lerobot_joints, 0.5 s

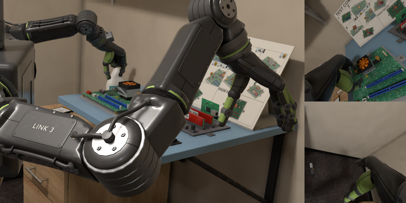R joints 91 43 -50 94 -115 104 -141, 537 -241 994, 0 0 -100, 100 0 0, 96, tips 15 -12 123, 21 106 124, 4 106 125, -13 107 122, -28 104 102. L joints 89 112 -72 122 67 -76 44, 324 555 882, 4 11 -99, -83 -55 -10, 21, tips 15 -22 124, 15 -72 125, 6 -44 73, -10 -42 63, -22 -40 57. Torso joints 225. Base. Camera 232 -997 1253, 14 95 -28, 99 -13 7
{"right_j1.pos": 90.8, "right_j2.pos": 42.7, "right_j3.pos": -50.3, "right_j4.pos": 94.0, "right_j5.pos": -115.5, "right_j6.pos": 103.8, "right_j7.pos": -141.0, "right_grip.pos": 100, "right_thumb_x.pos": 15.0, "right_thumb_y.pos": -12.0, "right_thumb_z.pos": 123.1, "right_index_x.pos": 21.1, "right_index_y.pos": 105.6, "right_index_z.pos": 124.2, "right_middle_x.pos": 4.0, "right_middle_y.pos": 106.3, "right_middle_z.pos": 125.3, "right_ring_x.pos": -12.5, "right_ring_y.pos": 106.7, "right_ring_z.pos": 121.6, "right_little_x.pos": -28.1, "right_little_y.pos": 104.4, "right_little_z.pos": 102.2, "left_j1.pos": 89.1, "left_j2.pos": 111.7, "left_j3.pos": -71.9, "left_j4.pos": 121.5, "left_j5.pos": 67.2, "left_j6.pos": -76.1, "left_j7.pos": 43.5, "left_grip.pos": 22, "left_thumb_x.pos": 14.8, "left_thumb_y.pos": -22.2, "left_thumb_z.pos": 124.1, "left_index_x.pos": 15.2, "left_index_y.pos": -72.5, "left_index_z.pos": 125.3, "left_middle_x.pos": 6.4, "left_middle_y.pos": -43.5, "left_middle_z.pos": 72.8, "left_ring_x.pos": -10.3, "left_ring_y.pos": -41.5, "left_ring_z.pos": 63.2, "left_little_x.pos": -21.9, "left_little_y.pos": -40.0, "left_little_z.pos": 57.3, "t1.pos": 225.1, "forward.pos": 0.0, "left.pos": 0.0, "turn_left.pos": 0.0}

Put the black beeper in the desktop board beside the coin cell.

{"right_j1.pos": 90.8, "right_j2.pos": 42.7, "right_j3.pos": -50.2, "right_j4.pos": 94.0, "right_j5.pos": -115.4, "right_j6.pos": 103.8, "right_j7.pos": -141.0, "right_grip.pos": 100, "right_thumb_x.pos": 14.9, "right_thumb_y.pos": -12.0, "right_thumb_z.pos": 123.1, "right_index_x.pos": 21.1, "right_index_y.pos": 105.6, "right_index_z.pos": 124.2, "right_middle_x.pos": 3.9, "right_middle_y.pos": 106.3, "right_middle_z.pos": 125.3, "right_ring_x.pos": -12.6, "right_ring_y.pos": 106.7, "right_ring_z.pos": 121.6, "right_little_x.pos": -28.2, "right_little_y.pos": 104.3, "right_little_z.pos": 102.2, "left_j1.pos": 85.9, "left_j2.pos": 90.4, "left_j3.pos": -67.5, "left_j4.pos": 124.3, "left_j5.pos": 61.3, "left_j6.pos": -89.7, "left_j7.pos": 62.0, "left_grip.pos": 21, "left_thumb_x.pos": 14.9, "left_thumb_y.pos": -21.9, "left_thumb_z.pos": 124.2, "left_index_x.pos": 15.2, "left_index_y.pos": -71.4, "left_index_z.pos": 125.2, "left_middle_x.pos": 6.4, "left_middle_y.pos": -43.6, "left_middle_z.pos": 74.1, "left_ring_x.pos": -10.2, "left_ring_y.pos": -40.1, "left_ring_z.pos": 65.3, "left_little_x.pos": -20.8, "left_little_y.pos": -39.6, "left_little_z.pos": 59.3, "t1.pos": 225.1, "forward.pos": 0.0, "left.pos": 0.1, "turn_left.pos": 0.0}
